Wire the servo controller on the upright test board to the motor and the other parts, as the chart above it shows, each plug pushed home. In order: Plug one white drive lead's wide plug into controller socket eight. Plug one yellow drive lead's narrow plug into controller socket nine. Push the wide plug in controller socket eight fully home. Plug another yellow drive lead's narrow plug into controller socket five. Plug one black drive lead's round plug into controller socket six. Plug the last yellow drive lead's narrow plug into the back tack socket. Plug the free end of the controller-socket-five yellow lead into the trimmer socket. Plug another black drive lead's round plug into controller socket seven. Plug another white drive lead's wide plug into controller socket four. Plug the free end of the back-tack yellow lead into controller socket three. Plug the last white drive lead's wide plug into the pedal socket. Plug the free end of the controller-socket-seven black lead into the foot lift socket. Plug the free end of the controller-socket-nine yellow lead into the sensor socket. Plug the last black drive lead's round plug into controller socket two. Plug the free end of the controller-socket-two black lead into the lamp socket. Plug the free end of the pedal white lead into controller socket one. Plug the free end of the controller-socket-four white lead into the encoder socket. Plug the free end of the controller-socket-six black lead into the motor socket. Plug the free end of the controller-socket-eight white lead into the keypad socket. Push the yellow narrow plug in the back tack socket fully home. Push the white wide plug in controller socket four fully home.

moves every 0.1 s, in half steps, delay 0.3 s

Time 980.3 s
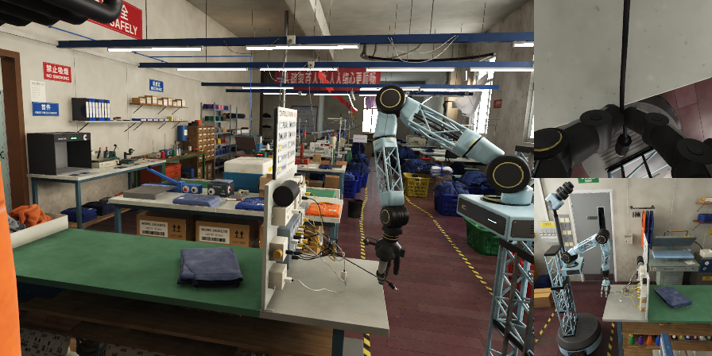C508 R625660623496599515554490584000t500490676i530595676m500508679r470595676e627481647

R514502496
R515502495499498498500
R500500500500500500500
hold
hold
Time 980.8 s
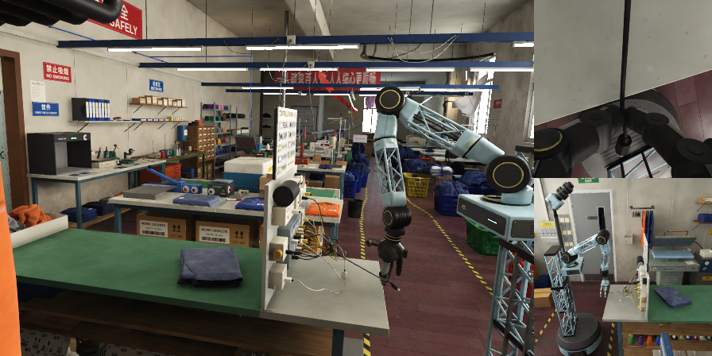C508 R628660622496599515553490584000t500490676i530595676m500508679r470595676e627482648

hold
hold
hold
R502500499499500498500
R497494499494500496500
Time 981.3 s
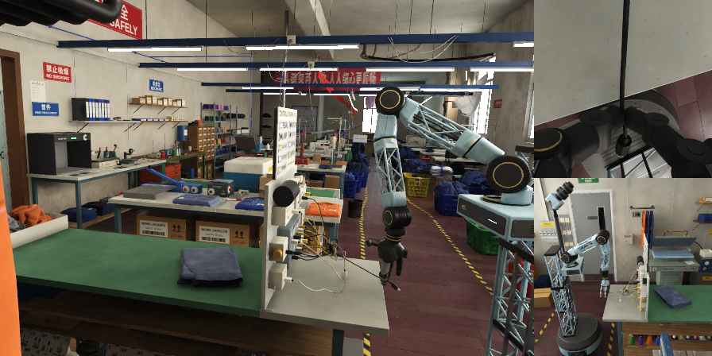C508 R627660622496599515554490584000t500490676i530595676m500508679r470595676e627482648

R492486497489500496500
R490484498487500495500e516470493
R492486497487502495500e515474494
R490486498487502495500e509474481
R490486498487500495500e499470463
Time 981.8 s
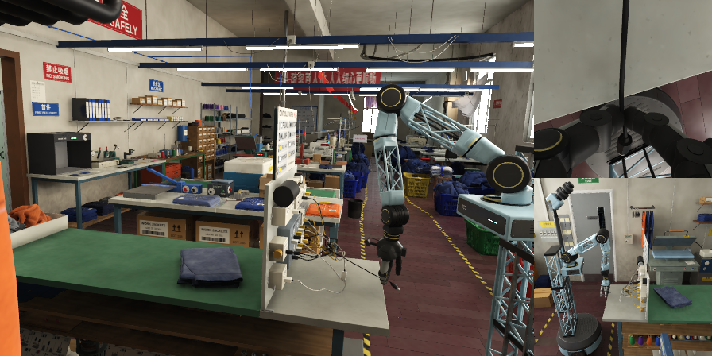C508 R627658621499600510553493584000t500490676i530595676m500508679r470595676e629477646

R492486497487500495500e486470434
R490486498487500495500e477470407
R492490497489500496500
R494496496492500497500e466492388
R497496497494500496500e469500394
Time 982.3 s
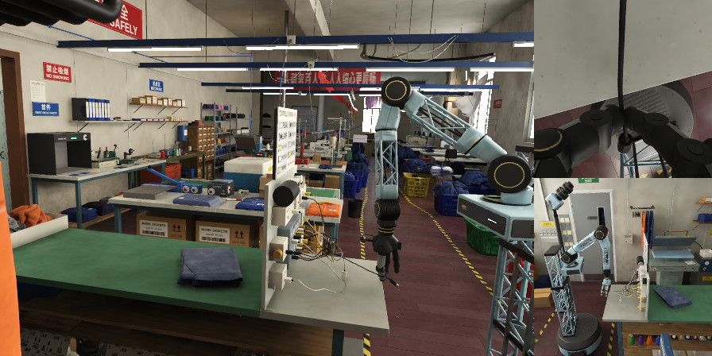C508 R625655620504600497554500584000t500490676i530595676m500508679r470594676e628470634

R494488501495500498500e474500391
R488486499496500500500e482500414
R489490496495498498500
R494492501492498497500
R495492502492500497500
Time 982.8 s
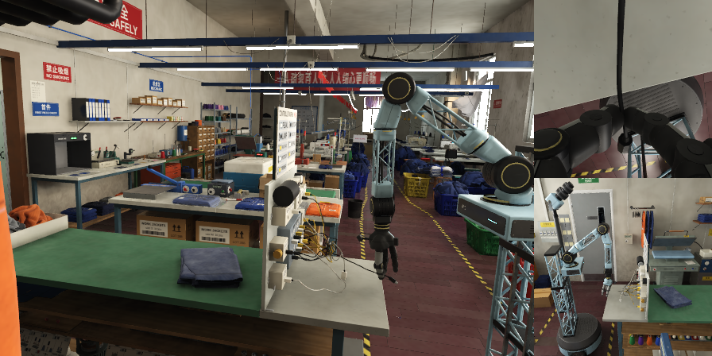C508 R622652620506599490554506584000t500490676i530595676m500508679r470594676e621469608

R496492500494500496500
R495492498494500496500
R495492498493500499500
R496492500493500499500
R488484497489500494500
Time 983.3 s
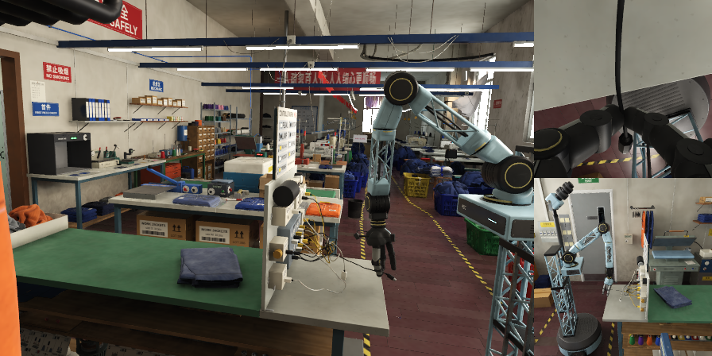C508 R621650619508598484554509584000t500490676i530595676m500508679r470594676e620469602

R474468490478502490500
R463454486477504486500
R459446485482510484500
R454444479488516483500
R450442476495520483500
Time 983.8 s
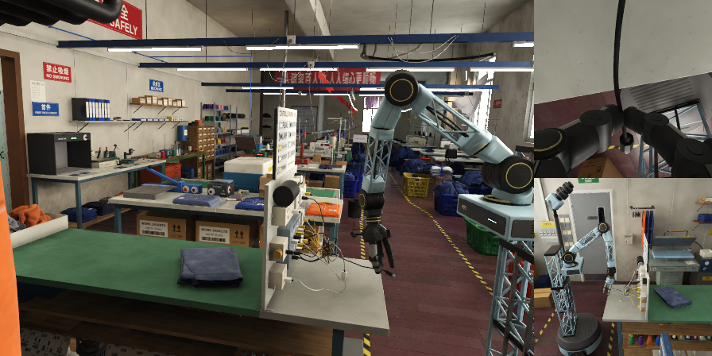C508 R616644617513595472556517581000t500490676i530595676m500508679r470594676e620469600

R448442477496520482500
R448442477495522483500
R450444476495522485500
R450446476494522487500
R451450478494524487500e504496483
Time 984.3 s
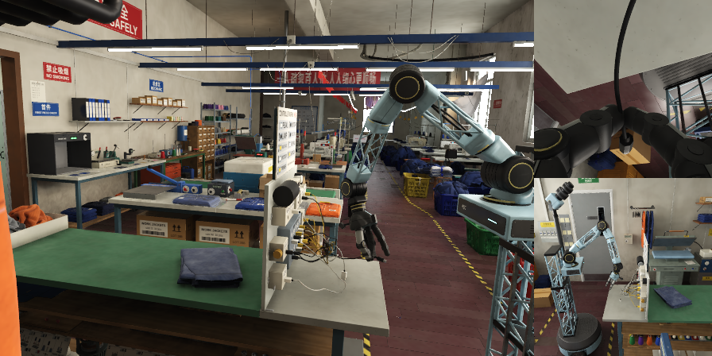C508 R604629612522590462570512570000t500490676i530595676m500508679r470594676e622466589

R452458480495526489500
R450464480497526493500
R451464482496526495500
R453464483496526495500
R453466483496528495500
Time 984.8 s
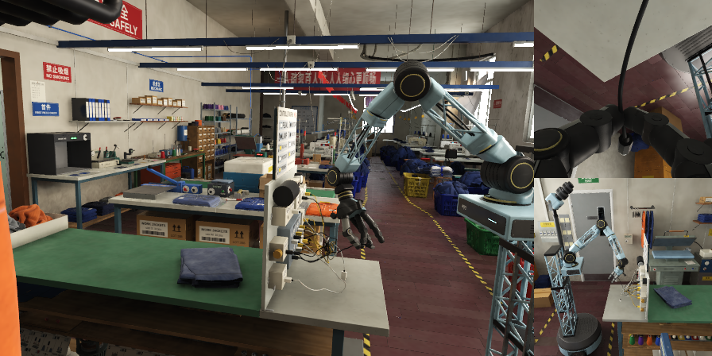C508 R591616606523586454585505552000t500490676i530595676m500508679r470594676e624464585

R454466481496526495500
R457468482496524495500
R464474487497520497500
R474480492497516499500
R486488493499510498500
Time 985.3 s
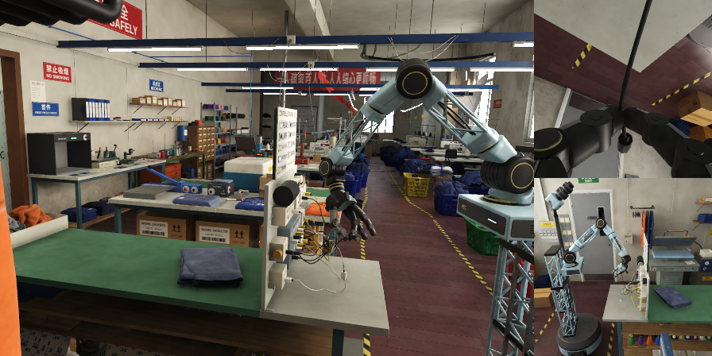C508 R579606601516583447595501530000t500490676i530595676m500508679r470594676e625462584

R494494496
hold
hold
hold
hold
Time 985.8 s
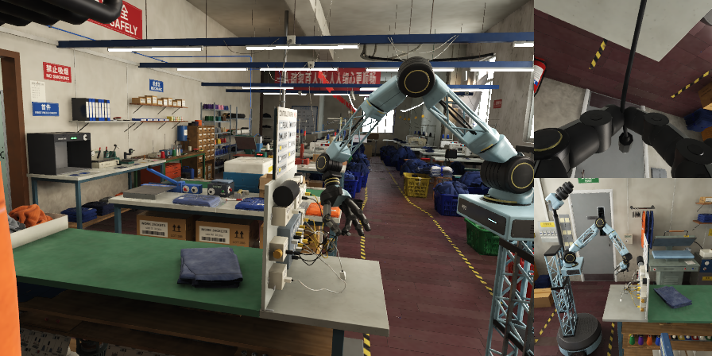C508 R573603599512583445598499520000t500490676i530595676m500508679r470594676e626462584

hold
R501498497
R499494494
R498492490
R500492489498500501500
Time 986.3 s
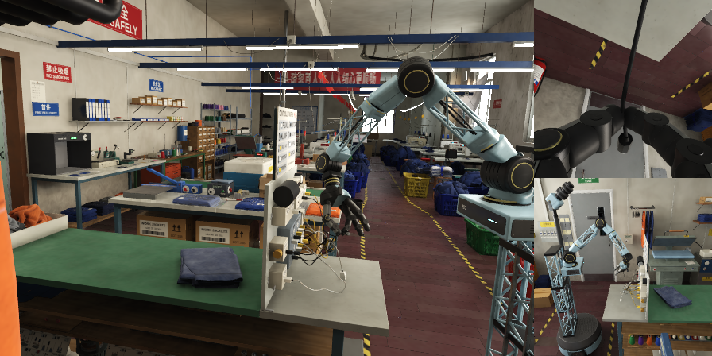C508 R573603599512583445598500520000t500490676i530595676m500508679r470594676e626462584

R500492489
R500492489
R499492487
R499492487500502500500
R500492489
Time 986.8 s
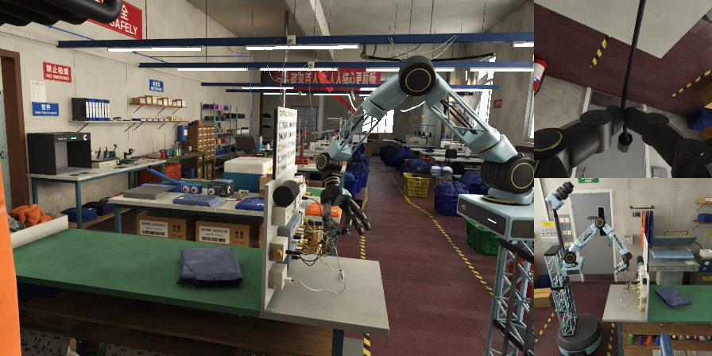C508 R573601597511582445598500520000t500490676i530595676m500508679r470594676e627460584

R500492489
R499492487
R498492486
R500490485e505496487
R502500499
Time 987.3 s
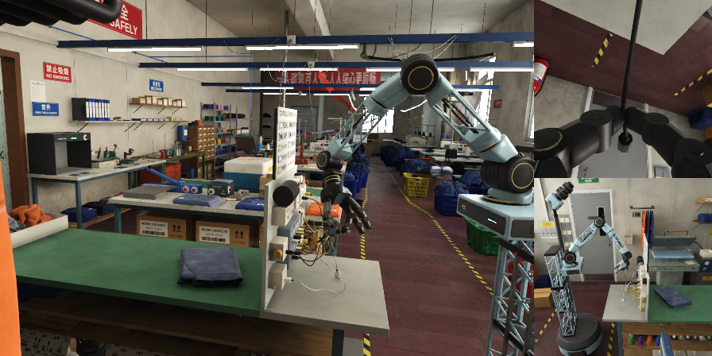C508 R573599595511583445598500519000t500490676i530595676m500508679r470594676e629459582

hold
hold
hold
hold
hold
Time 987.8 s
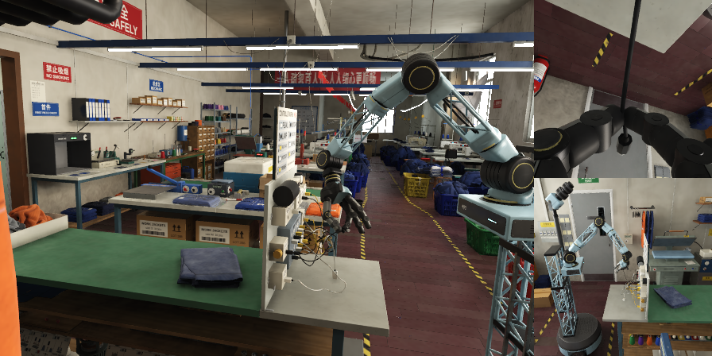C508 R572599595511582444598500519000t500490676i530595676m500508679r470594676e629459581

hold
hold
hold
Rt500518491
R498500495500504500500m500471485
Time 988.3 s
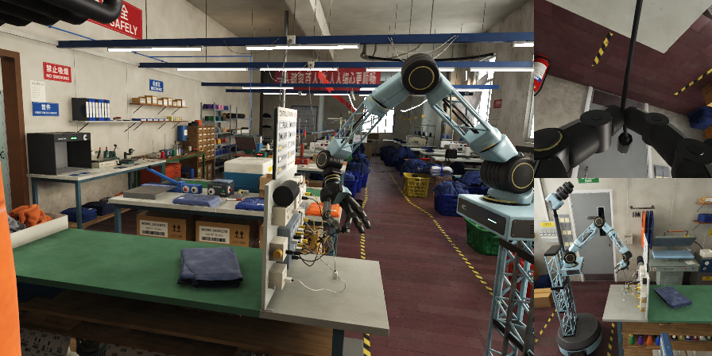C508 R572599595511582444598500519000t500490676i530595676m500508679r470594676e629459581

R494498492498506501500
R493496490498508501500
R493494490500508500500
R493494488500508500500
R492494486498508501500
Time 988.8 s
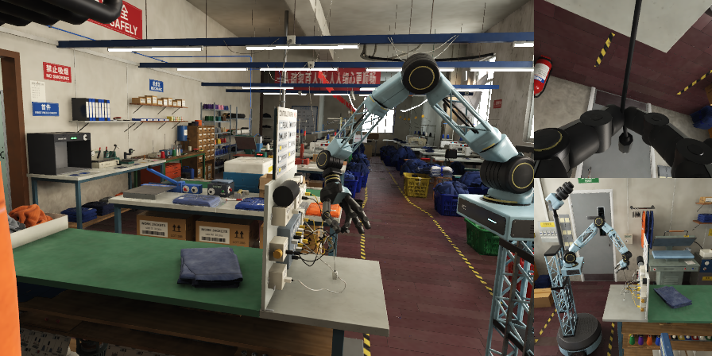C508 R571599594509582444599501516000t500490676i530595676m500508679r470594676e629459582

R504500498500496500500
hold
hold
hold
hold
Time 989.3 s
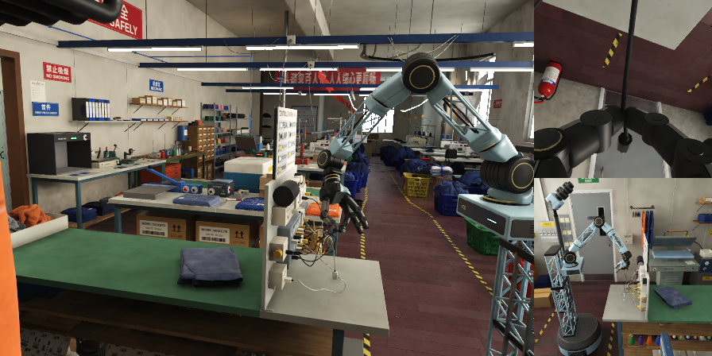C508 R571598594507583444599500513000t500490676i530595676m500508679r470594676e629459582

hold
hold
hold
hold
hold
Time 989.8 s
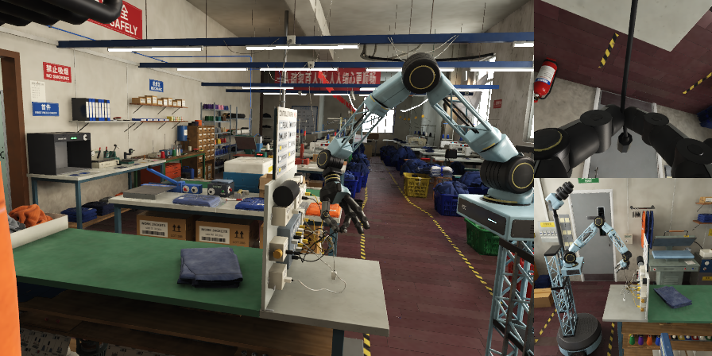C508 R571598594507583444599500514000t500490676i530595676m500508679r470594676e629459581

hold
hold
R501496493
hold
R500494491
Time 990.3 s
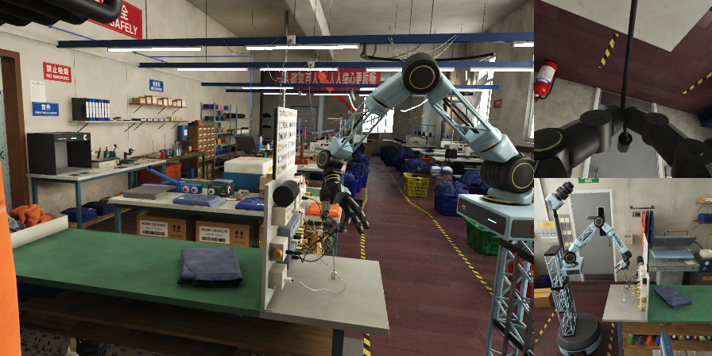C508 R571598594507583444599500514000t500490676i530595676m500508679r470594676e629459581

R500494491
R500496489
R501496488
R501494487
hold
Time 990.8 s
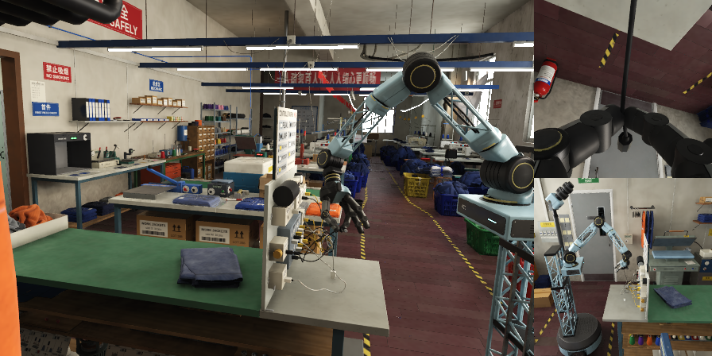C508 R571598594507583444599500513000t500490676i530595676m500508679r470594676e630458581

R501494487
R501494487
R501494487
R501494487
R500494485
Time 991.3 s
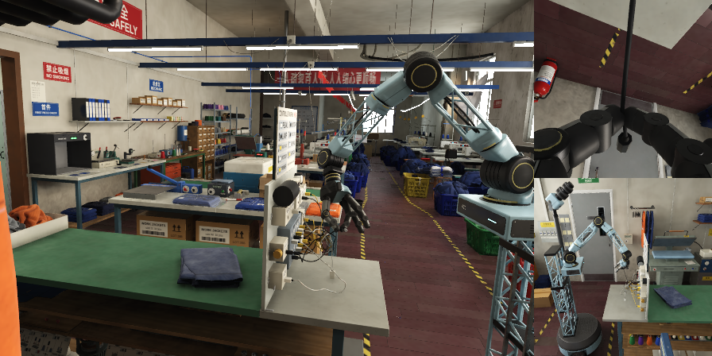C508 R571597592507583444599500513000t500490676i530595676m500508679r470594676e630457580

hold
R500496485
R501496487
hold
R501496488
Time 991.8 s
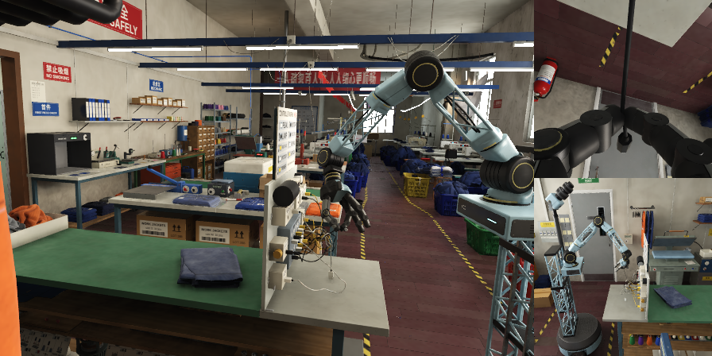C508 R570596591507583444599500513000t500490676i530595676m500508679r470594676e631457580

hold
hold
hold
hold
hold
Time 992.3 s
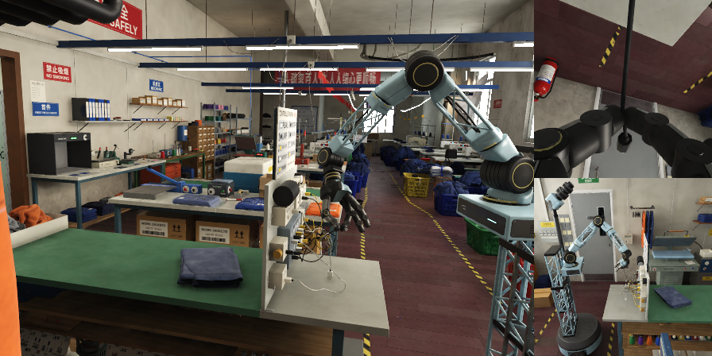C508 R570596591507583444599500513000t500490676i530595676m500508679r470594676e631457580

R502498490
R504502494m500472485
R506506499
R510512509500496500500m500473486
R514520518500494500500t500517492
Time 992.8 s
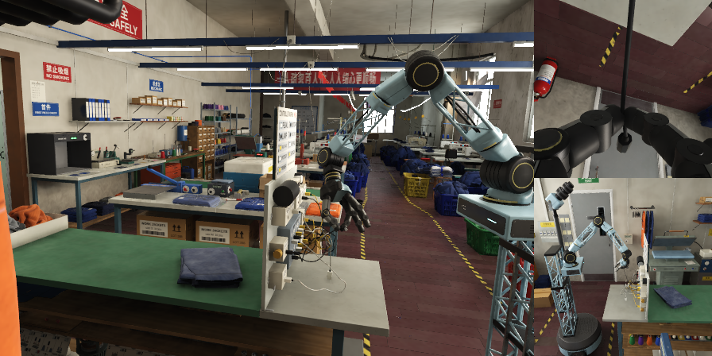C508 R571596591507583444599500513000t500490676i530595676m500508679r470594676e631457580

R515524524500494500500
R517526530500494500500
R521528532500492500500
R524532531503490501500
R535538530503482503500
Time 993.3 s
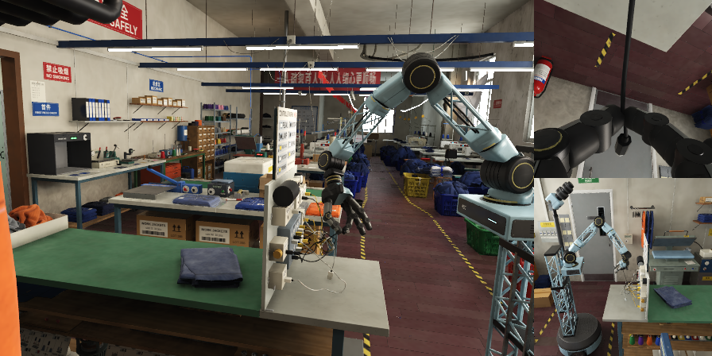C508 R574601595509583444598500517000t500490676i530595676m500508679r470594676e628460583

R544542531504474505500
R550548530502468505500e483522505
R554550529502466505500
R555552531505466507500
R555552531506466508500
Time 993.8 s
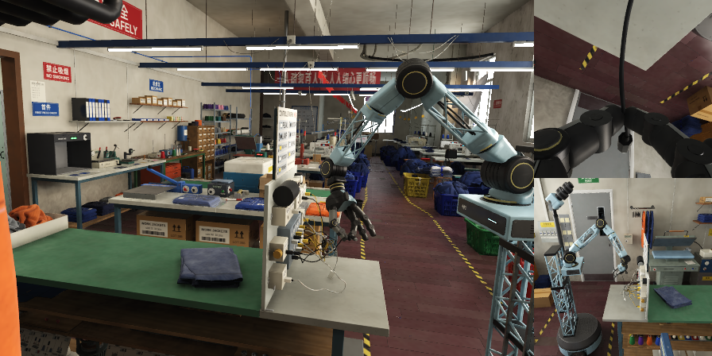C508 R583611603516584448594503534000t500490676i530595676m500508679r470594676e623464587

R551552532505468511500
R547550532506470513500
R543552534506474515500
R541552534507476516500
R538552536508476518500
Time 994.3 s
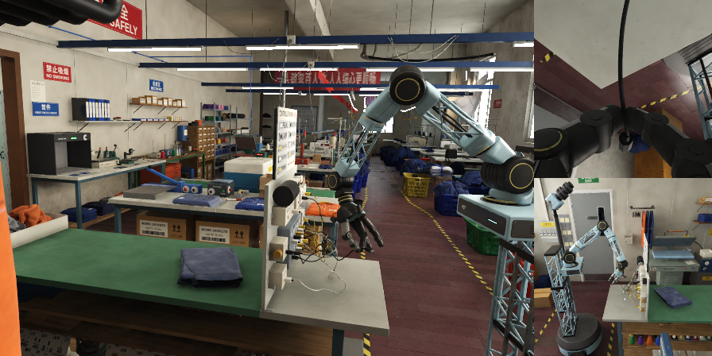C508 R597625612524587457579509561000t500490676i530595676m500508679r470594676e620469590

R537552534506476519500
R537552534506476519500
R534550533509478520500
R529548531516482521500
R524544529522486521500e506498539
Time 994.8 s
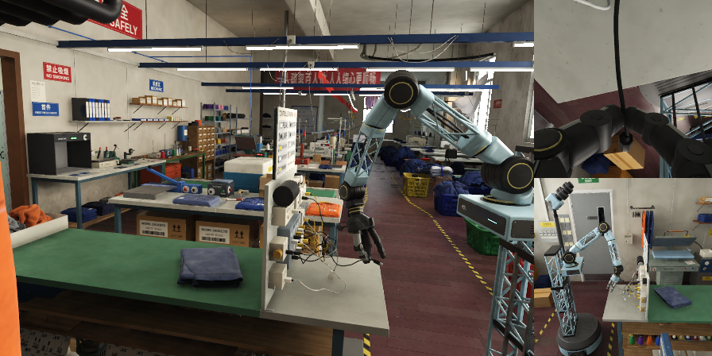C508 R608640621518592466560517578000t500490676i530595676m500508679r470594676e618472601

R516532521523490518500e511492535
R511522515519494514500e514490537
R507516512516496511500e516490547
R505514511514496511500e520492565
R506514508514496511500e523494573
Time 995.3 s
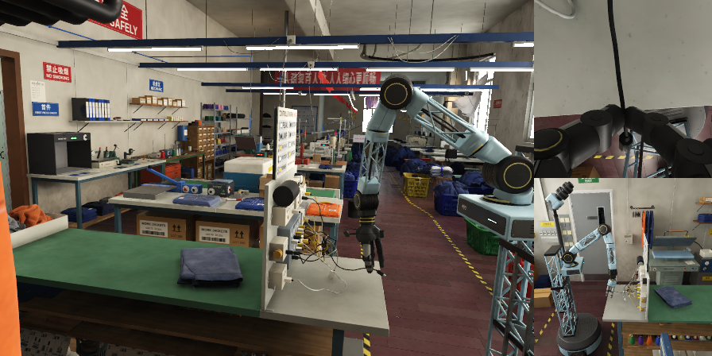C508 R613651629505598482545514588000t500490676i530595676m500508679r470594676e620472612

R513514505510496507500e505504526
R510510502507496506500e483512466
R500508504508496508500e473514433
R499508507508496508500e473518433
R501508508508498508500e475520439
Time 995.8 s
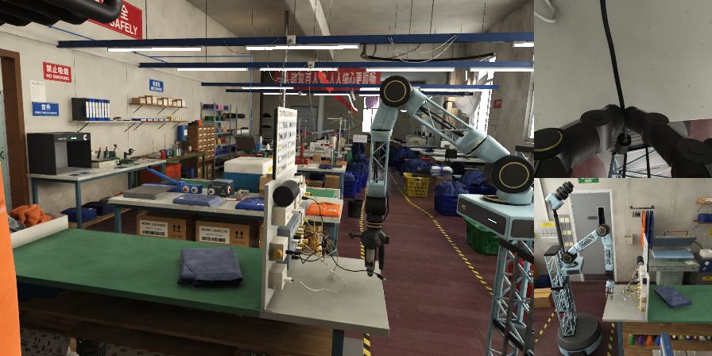C508 R616655631498600492540508591000t500490676i530595676m500508679r470594676e621472620

R501508508508498508500
R502508504507496506500
R502508504507496506500e479524448
R503510507508496508500e479528446
R506514508510496509500e473540433
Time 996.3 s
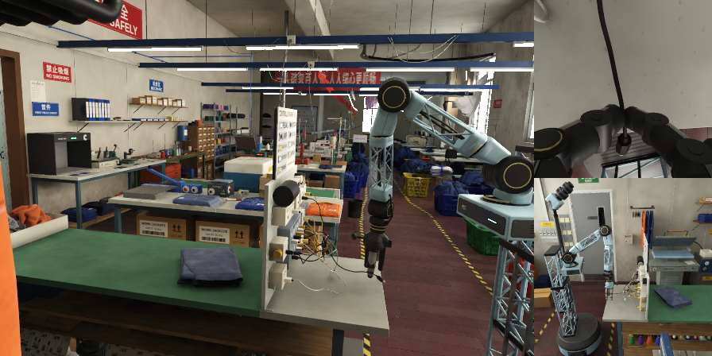C508 R616658633491600499537505593000t500490676i530595676m500508679r470594676e615477605

R505512507510496509500e475542432
R500506504
hold
R502500504
hold
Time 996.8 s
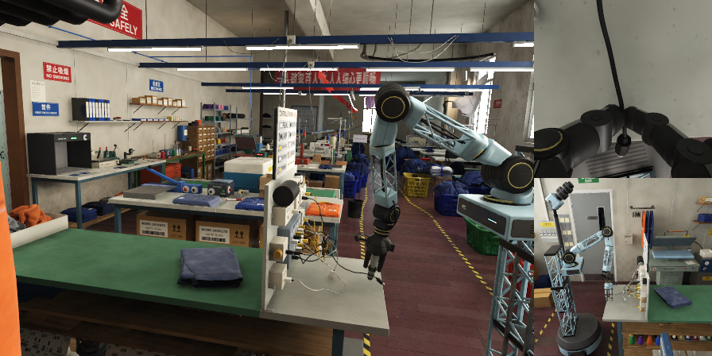C508 R616660635485599505534501594000t500490676i530595676m500508679r470594676e610484593

hold
hold
hold
hold
R506502499501498497500m500474487
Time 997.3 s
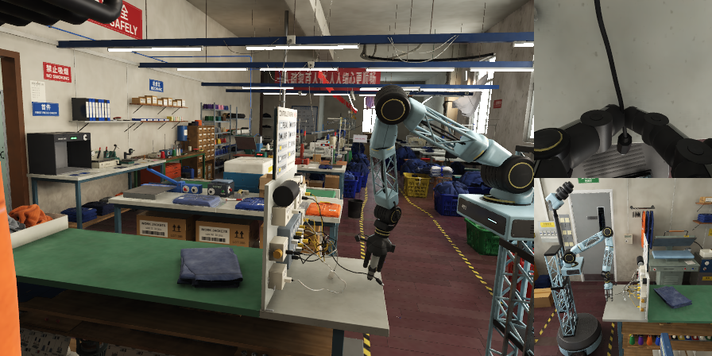C508 R616661635484599505533500594000t500490676i530595676m500508679r470594676e610485591

R512506501502496495500t500515492m500475487
R520510500500496491500t500515493
R524512500501496488500m500475488
R525512502501496488500m500476488
R525512502501496488500
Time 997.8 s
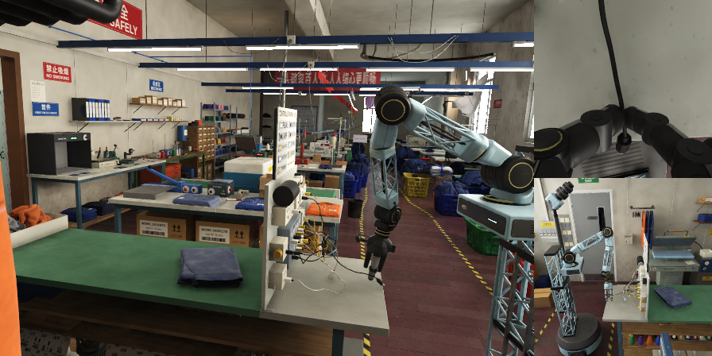C508 R618662635487599506532499595000t500490676i530595676m500508679r470594676e609486591

R518514501501496488500
R512516501500496491500
R508518499499496494500t500514493
R506516499500498496500
R504514500
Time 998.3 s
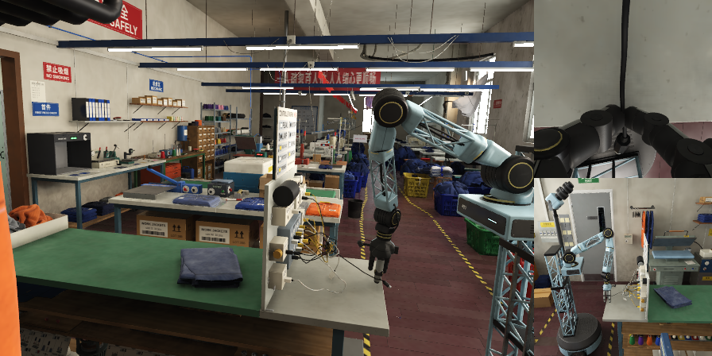C508 R624665636497600507528494596000t500490676i530595676m500508679r470594676e608488593

R503510501501500497500
hold
hold
R502500499
hold
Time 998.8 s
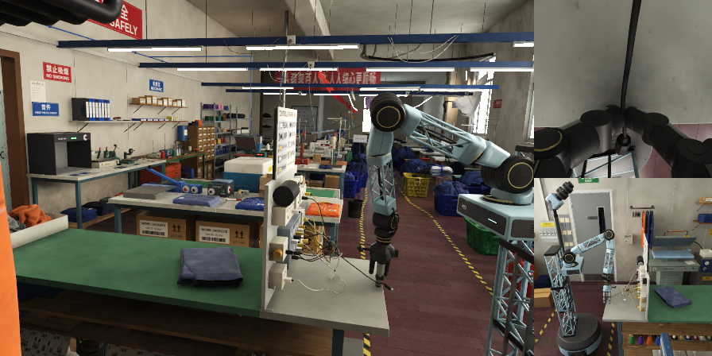C508 R625669636500600507526493596000t500490676i530595676m500508679r470594676e607492594

hold
hold
R499496494501502502500
R496490486500508504500
R491480475499514507500
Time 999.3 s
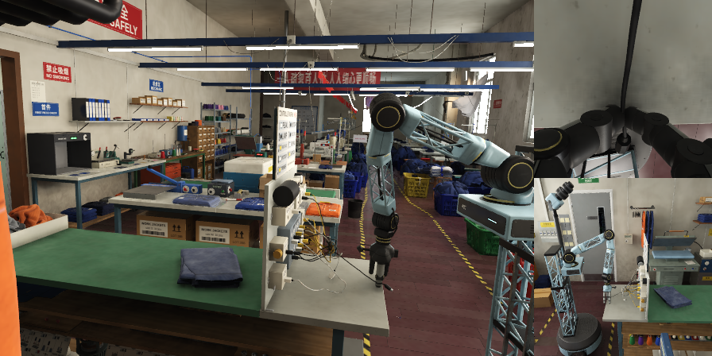C508 R625669636500600507526493596000t500490676i530595676m500508679r470594676e607492594

R488472468498518510500
R488468462499520512500
R487468460499520513500e518468462
R487470460501522513500
R485470461501522513500
